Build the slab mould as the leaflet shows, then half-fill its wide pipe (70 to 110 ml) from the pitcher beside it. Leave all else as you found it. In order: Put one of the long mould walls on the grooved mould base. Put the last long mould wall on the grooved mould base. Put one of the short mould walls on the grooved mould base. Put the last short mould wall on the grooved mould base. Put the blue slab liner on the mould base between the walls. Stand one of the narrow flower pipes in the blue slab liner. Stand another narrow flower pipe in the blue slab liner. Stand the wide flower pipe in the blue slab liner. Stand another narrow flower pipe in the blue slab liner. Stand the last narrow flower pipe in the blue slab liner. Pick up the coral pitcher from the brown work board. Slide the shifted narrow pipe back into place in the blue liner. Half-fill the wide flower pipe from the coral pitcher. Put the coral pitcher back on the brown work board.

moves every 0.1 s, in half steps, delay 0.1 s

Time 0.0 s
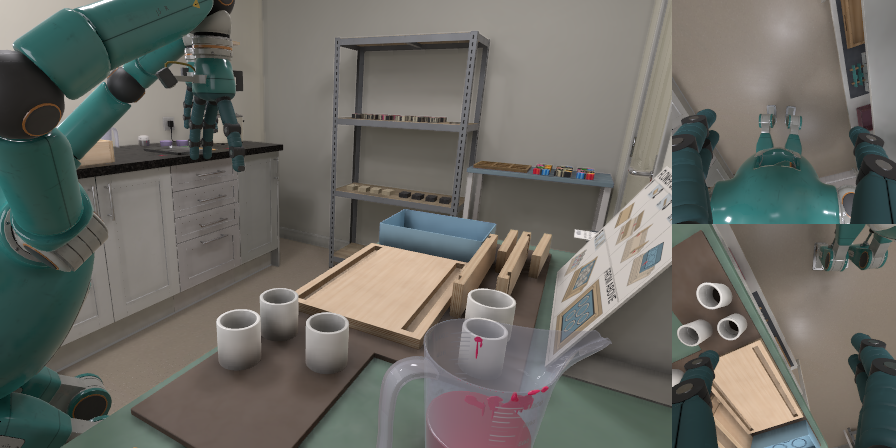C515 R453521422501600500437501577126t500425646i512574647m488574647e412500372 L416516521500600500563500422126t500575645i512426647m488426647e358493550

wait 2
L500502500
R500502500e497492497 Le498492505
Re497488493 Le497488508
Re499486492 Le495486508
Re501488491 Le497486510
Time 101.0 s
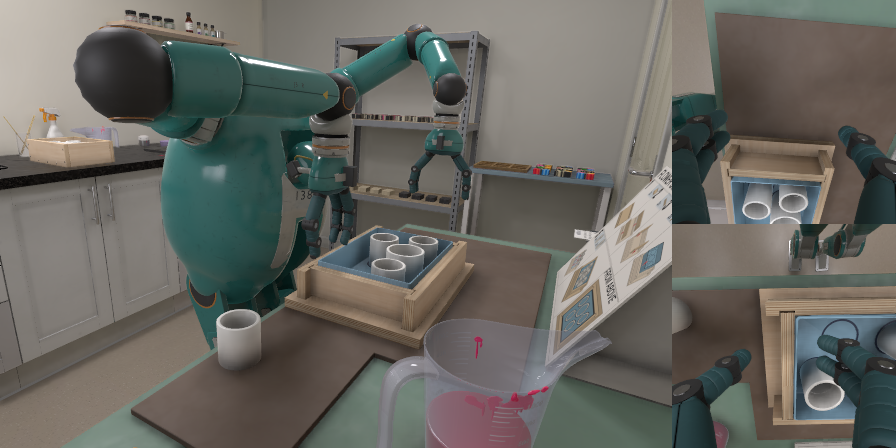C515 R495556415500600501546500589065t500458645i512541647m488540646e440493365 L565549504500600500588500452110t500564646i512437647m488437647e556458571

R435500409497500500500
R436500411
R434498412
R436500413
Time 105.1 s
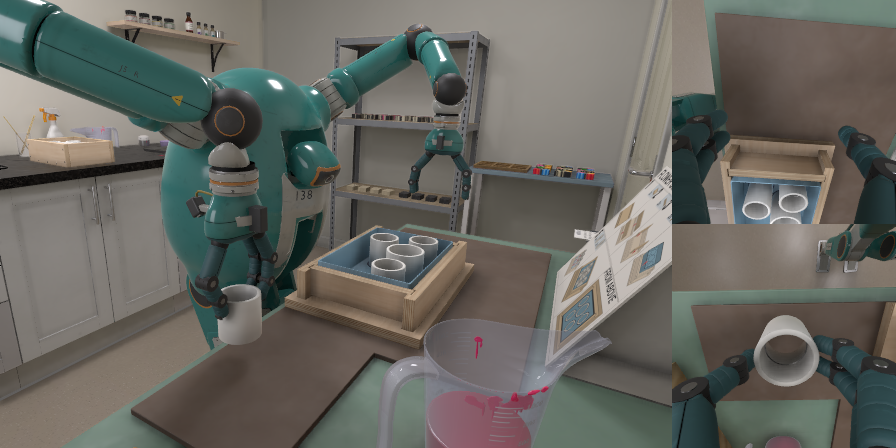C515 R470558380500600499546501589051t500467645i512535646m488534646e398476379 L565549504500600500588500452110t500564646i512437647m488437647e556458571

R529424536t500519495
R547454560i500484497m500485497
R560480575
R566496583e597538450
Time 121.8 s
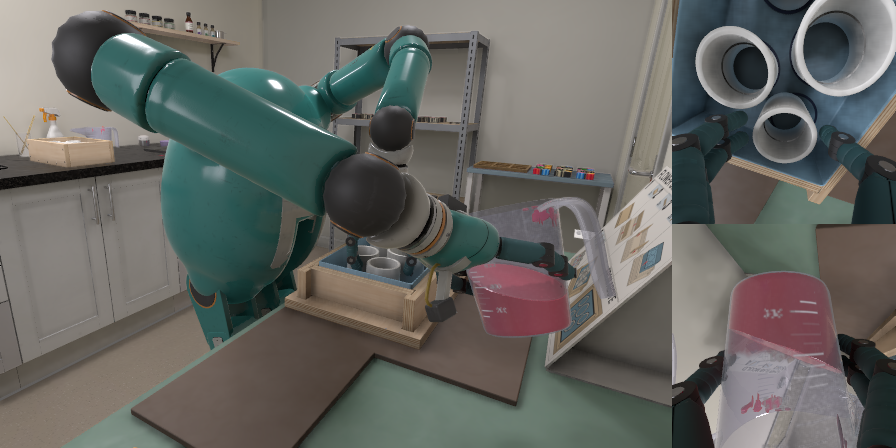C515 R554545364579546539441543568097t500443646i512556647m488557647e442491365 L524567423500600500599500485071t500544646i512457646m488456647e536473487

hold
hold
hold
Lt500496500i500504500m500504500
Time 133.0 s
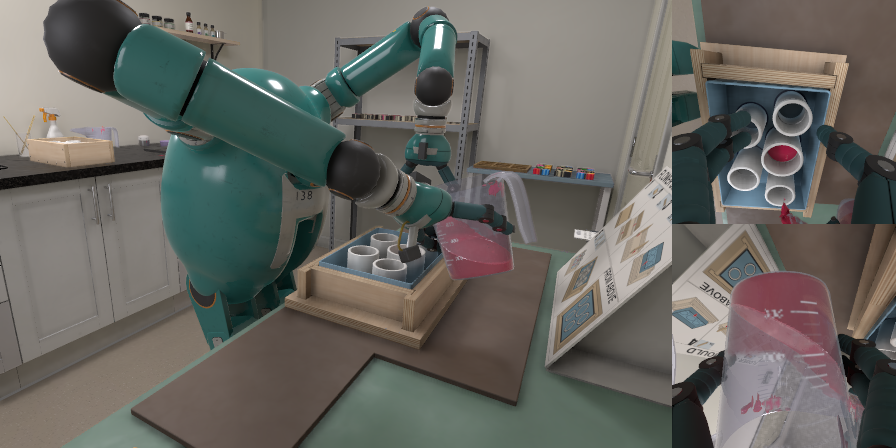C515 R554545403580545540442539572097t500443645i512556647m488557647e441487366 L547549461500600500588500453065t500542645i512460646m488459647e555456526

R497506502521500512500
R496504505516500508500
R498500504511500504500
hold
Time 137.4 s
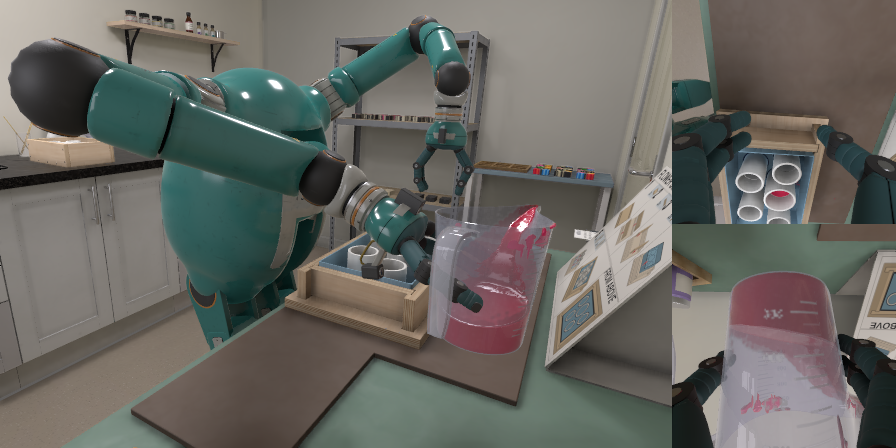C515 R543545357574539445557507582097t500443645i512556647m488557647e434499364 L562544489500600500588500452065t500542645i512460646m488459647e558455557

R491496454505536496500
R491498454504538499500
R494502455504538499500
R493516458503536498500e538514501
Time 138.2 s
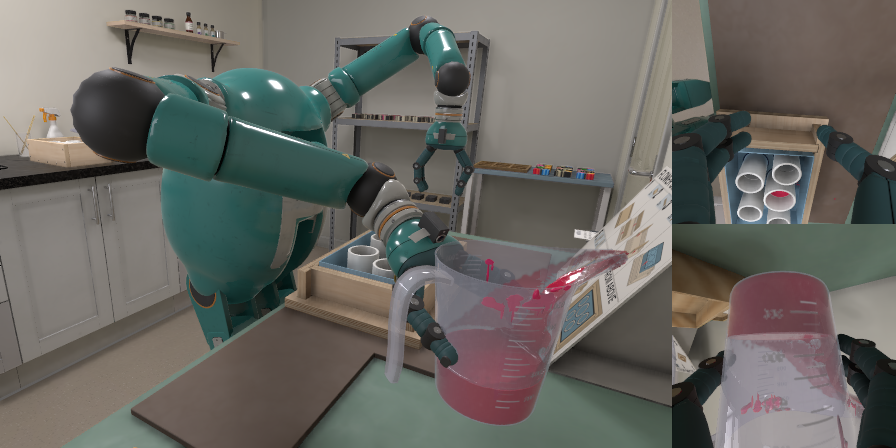C515 R539553340543541419588501547097t500443645i512556647m488557647e447507365 L562544489500600500588500452065t500542645i512460646m488459647e558455557

R498574501
R498560501
R498548501
R500532500
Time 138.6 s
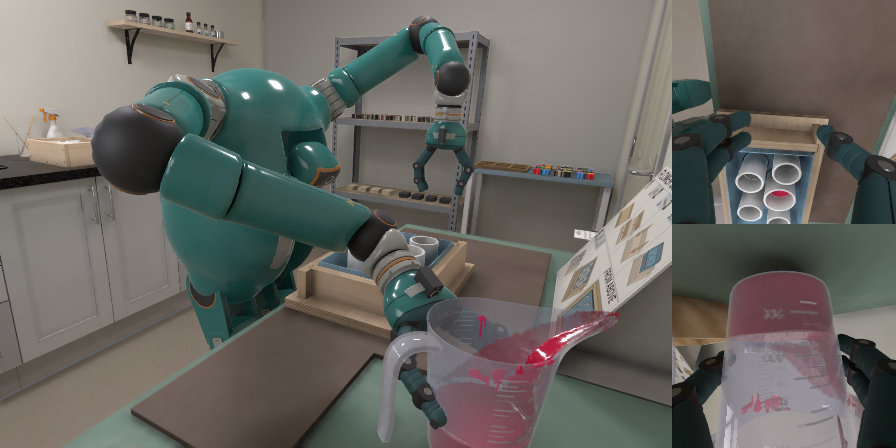C515 R539568339542541419589500546097t500443645i512556647m488557647e449515366 L562544489500600500588500452065t500542645i512460646m488459647e558455557

R500520500
R501508502
hold
R498500501
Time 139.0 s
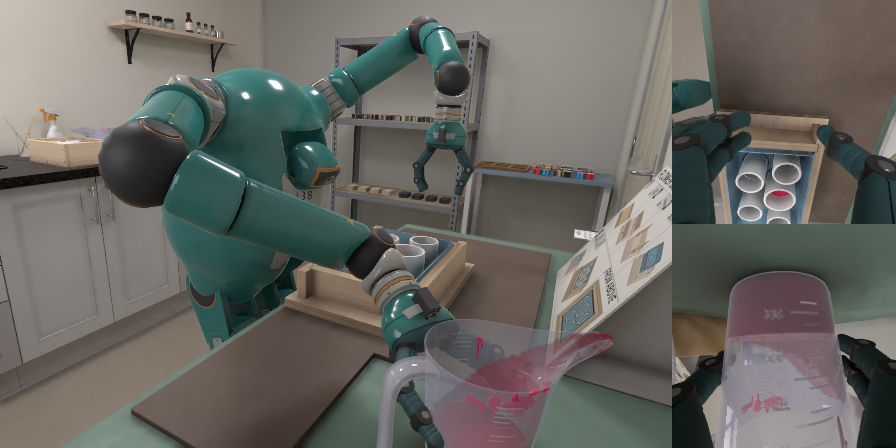C515 R539572339542541419589500546097t500443645i512556647m488557647e450517366 L562544489500600500588500452065t500542645i512460646m488459647e558455557

hold
hold
hold
hold
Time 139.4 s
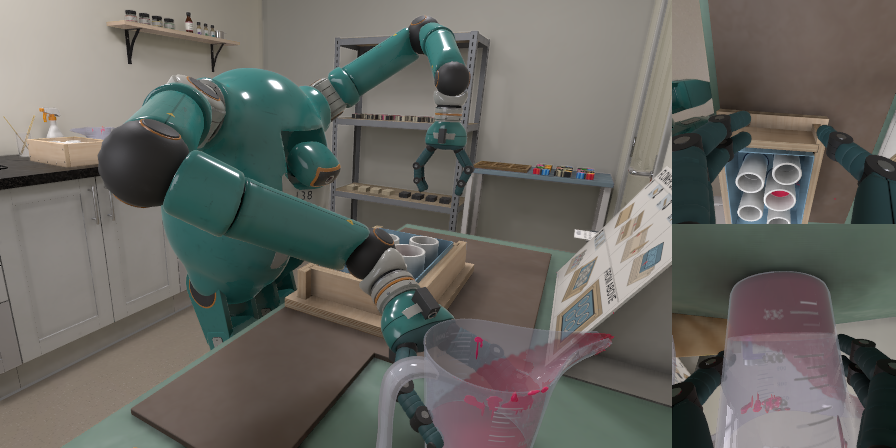C515 R539572339542542419589500546097t500443645i512556647m488557647e450517366 L562544489500600500588500452065t500542645i512460646m488459647e558455557

Rt500538497m500466497
Rt500536498i500468498m500468498
Rt500518501i500484501m500485501
Rt500499500i500501500m500500501
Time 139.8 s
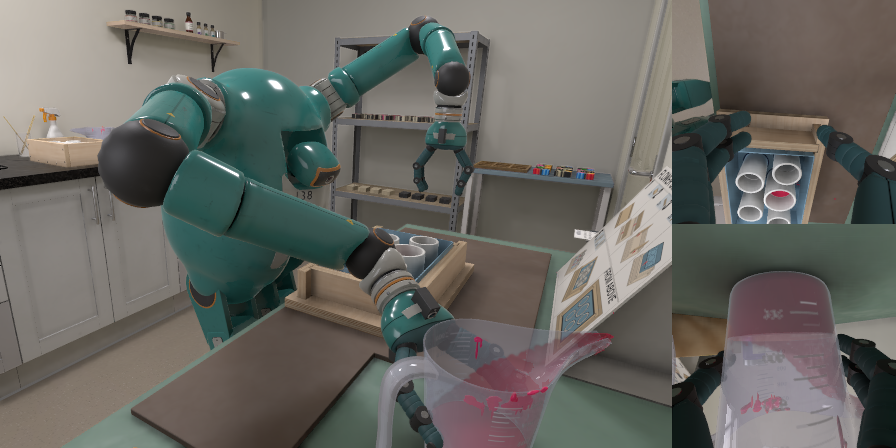C515 R539572339542542419589500546097t500443645i512556647m488557647e450517366 L562544489500600500588500452065t500542645i512460646m488459647e558455557

Rt500499500i500502500m500502500
Rt500498500i500503500m500503500
Rt500497500i500503500m500503500
Rt500491500i500508500m500508500
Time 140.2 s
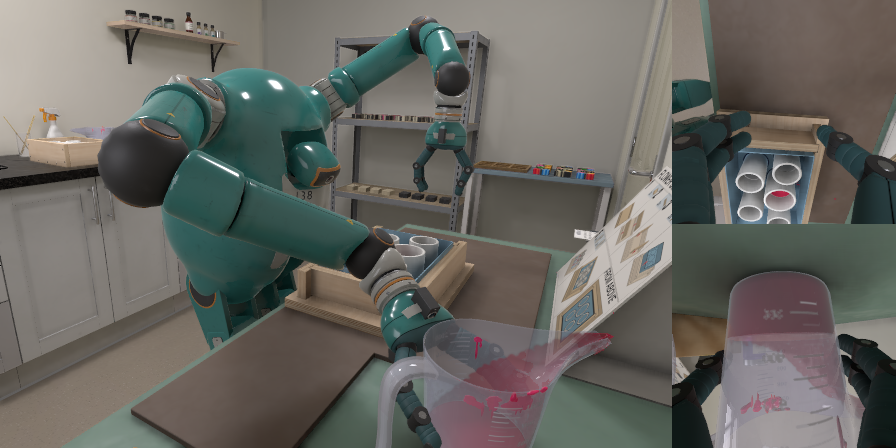C515 R539572339542542419589500546103t500439645i512559647m488560647e450517366 L562544489500600500588500452065t500542645i512460646m488459647e558455557

Rt500489500i500510500m500510500
Rt500492500m500507500
Ri500504500
hold
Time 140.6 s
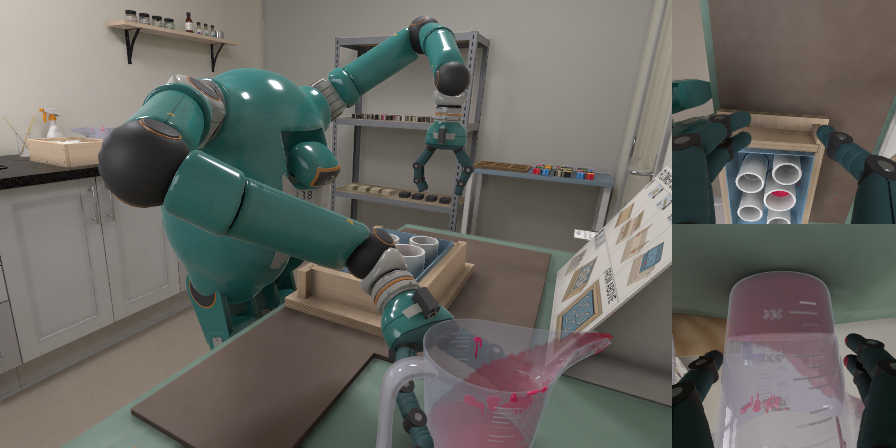C515 R539572339542542419589500546124t500429645i512569647m488570647e450517366 L562544489500600500588500452065t500542645i512460646m488459647e558455557

hold
hold
R496500505
R494500515
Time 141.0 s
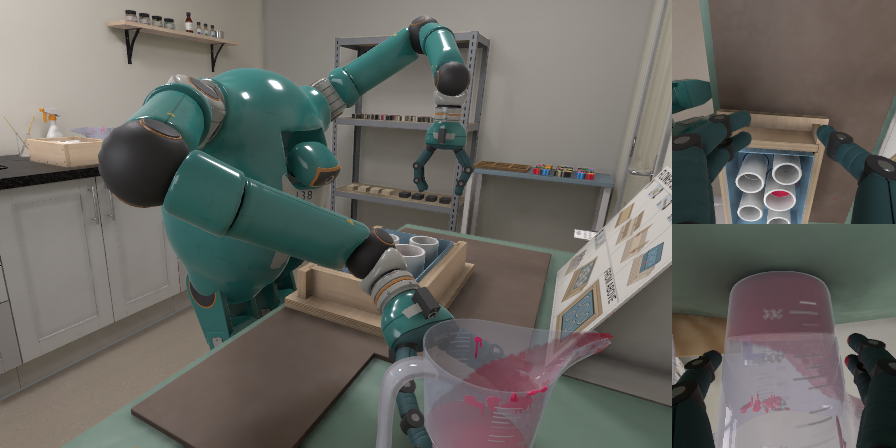C515 R539572340542542419589500546125t500428645i512570647m488570647e450517366 L562544489500600500588500452065t500542645i512460646m488459647e558455557

R486498528
R480494540
R473484550e496490498
R468470561
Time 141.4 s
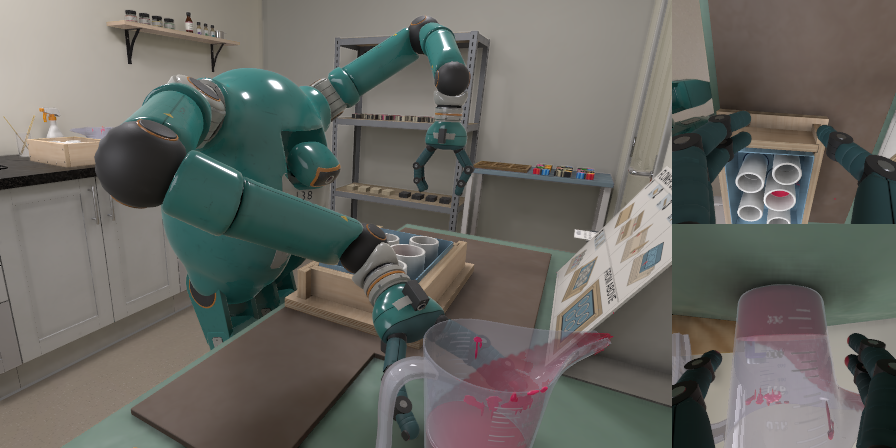C515 R535571346542542419589500546125t500428645i512570647m488570647e449516366 L562544489500600500588500452065t500542645i512460646m488459647e558455557

R468460561
R472458556
R478466541
R486476528
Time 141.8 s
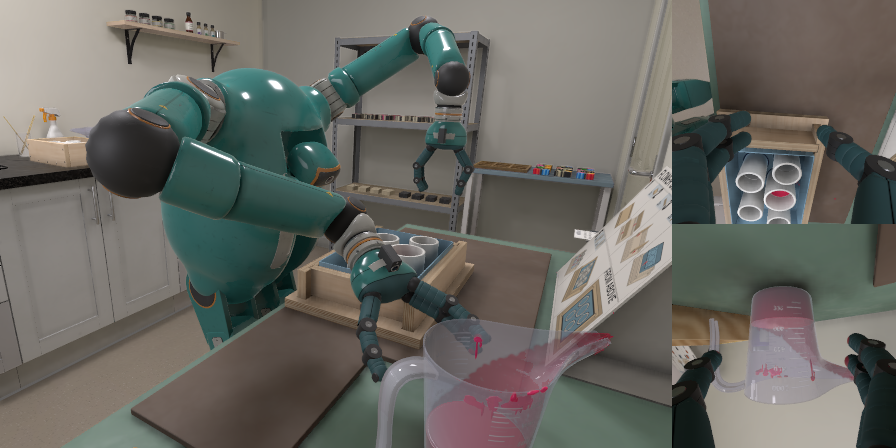C515 R529563359542542419589500547125t500428645i512570647m488570647e447513365 L562544489500600500588500452065t500542645i512460646m488459647e558455557

R494488515
R498494504
R500498500
R500500500
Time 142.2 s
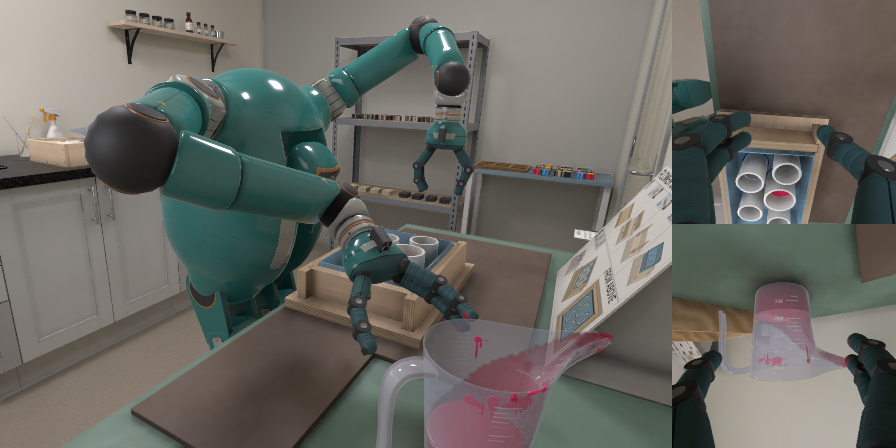C515 R527561362542542419589500546125t500428645i512570647m488570647e447513365 L562544489500600500588500452065t500542645i512460646m488459647e558455557

hold
hold
hold
hold
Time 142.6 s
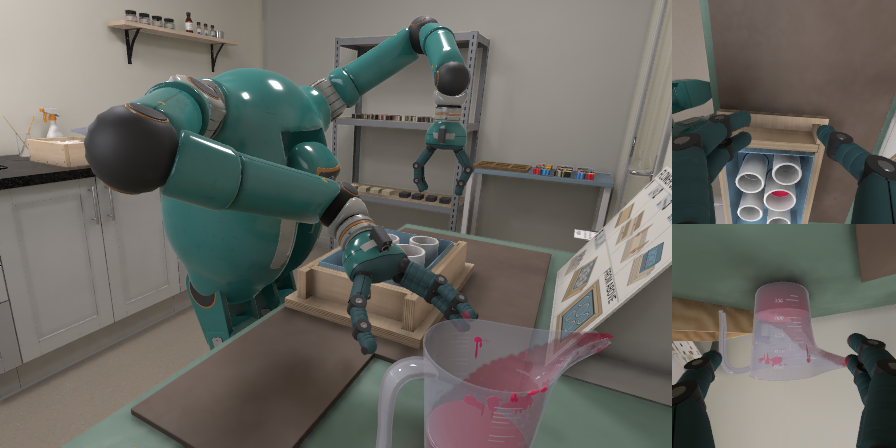C515 R527561362542542419589500546125t500428645i512570647m488570647e447513365 L562544489500600500588500452065t500542645i512460646m488459647e558455557

hold
hold
hold
hold
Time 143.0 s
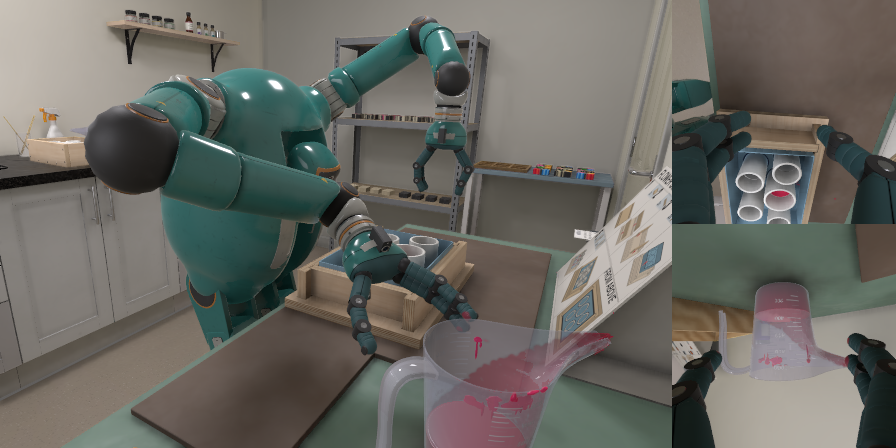C515 R527561362542542419589500546125t500428645i512570647m488570647e447513365 L562544489500600500588500452065t500542645i512460646m488459647e558455557

hold
hold
hold
hold
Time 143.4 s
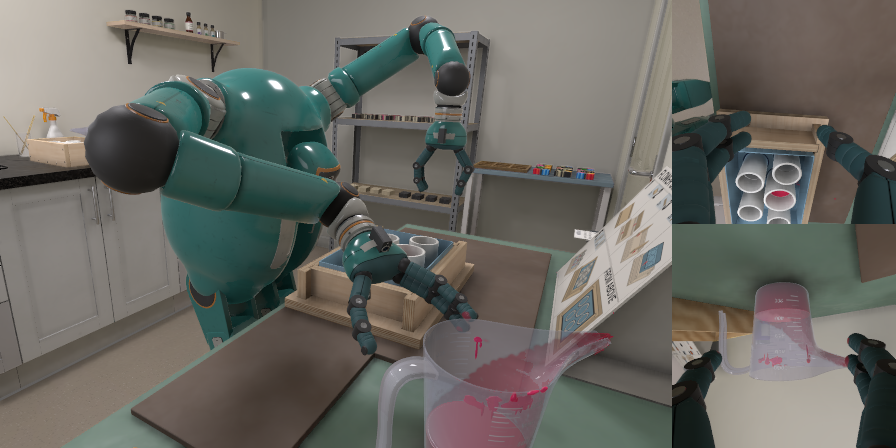C515 R527561362542542419589500546125t500428645i512570647m488570647e447513365 L562544489500600500588500452065t500542645i512460646m488459647e558455557

hold
hold
hold
hold
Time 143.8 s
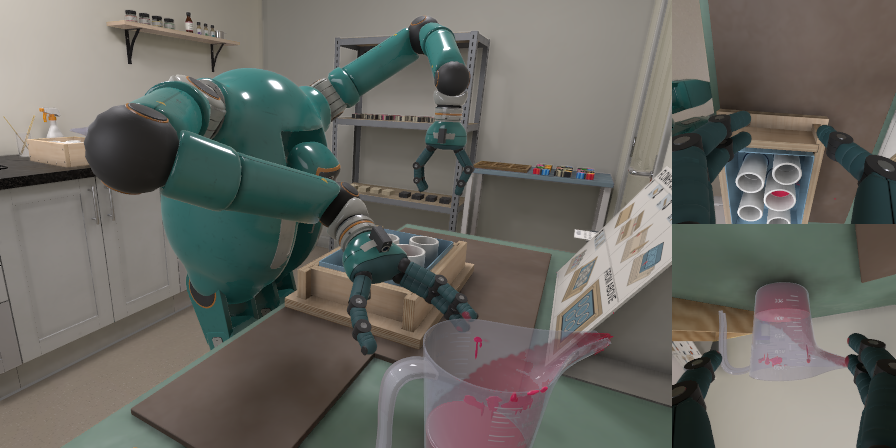C515 R527561362542542419589500546125t500428645i512570647m488570647e447513365 L562544489500600500588500452065t500542645i512460646m488459647e558455557

done
